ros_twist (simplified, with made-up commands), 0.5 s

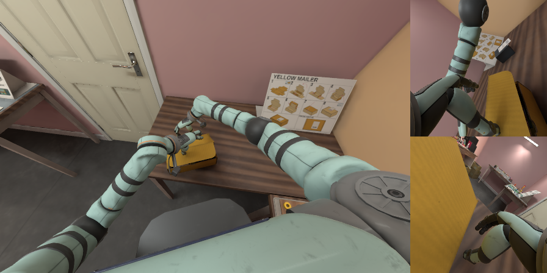R 530 -23 860, -14 3 -99, 18 98 0, 45, tips 13 11 104, 18 68 105, 4 68 105. L 384 -45 980, 26 -18 -95, -47 83 -29, 81, tips 13 6 103, 18 -88 104, 4 -89 105. Base. Head -14 52. Camera 88 -18 1454, 56 -15 -82, -24 -97 1

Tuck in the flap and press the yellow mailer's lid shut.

right_twist: {linear: {x: 0.000, y: -0.001, z: 0.000}, angular: {x: 0.00, y: 0.00, z: 0.00}}
right_gripper: {position: 0.045}
right_thumb: {thumb_x: 0.000, thumb_y: 0.000, thumb_z: 0.000}
right_index: {index_x: 0.000, index_y: 0.000, index_z: 0.000}
right_middle: {middle_x: 0.000, middle_y: 0.000, middle_z: 0.000}
left_twist: {linear: {x: 0.034, y: 0.000, z: 0.046}, angular: {x: 0.00, y: -0.01, z: 0.21}}
left_gripper: {position: 0.081}
left_thumb: {thumb_x: 0.001, thumb_y: 0.002, thumb_z: 0.001}
left_index: {index_x: 0.000, index_y: 0.000, index_z: 0.000}
left_middle: {middle_x: 0.000, middle_y: 0.000, middle_z: 0.000}
cmd_vel: {linear: {x: 0.000, y: 0.000}, angular: {z: 0.000}}
head: {pan: 0.00, tilt: 0.00}
